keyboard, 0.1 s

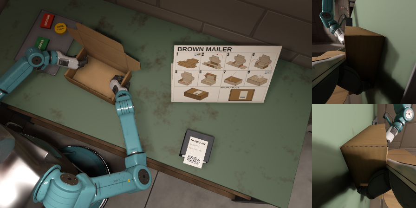R -133 1333 502, 38 72 57, -81 -4 59, 7, tips 12 35 124, 21 54 124, 4 59 124. L -339 1325 618, 37 70 61, -88 5 48, 9, tips 17 -34 124, 21 -58 125, 5 -59 125. Base. Camera 2173, 0 96 29, 100 0 0

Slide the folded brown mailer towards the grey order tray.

R> x7 L> z4 thumb 0 1 0
